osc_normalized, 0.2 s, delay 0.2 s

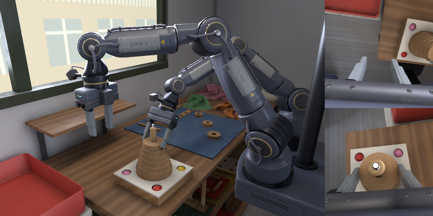R 434 288 169, 2 57 -82, 100 -4 0, 78. L 433 522 309, -1 -1 -100, 4 -100 1, 50. Base. Camera -85 923 591, 57 -75 -34, -80 -60 0

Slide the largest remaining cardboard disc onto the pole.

[0.000, 0.000, 0.000, 0.000, 0.000, 0.000, -0.75, 0.000, 0.000, 0.000, 0.000, 0.000, 0.000, 0.10, 0.000, 0.000, 0.000]
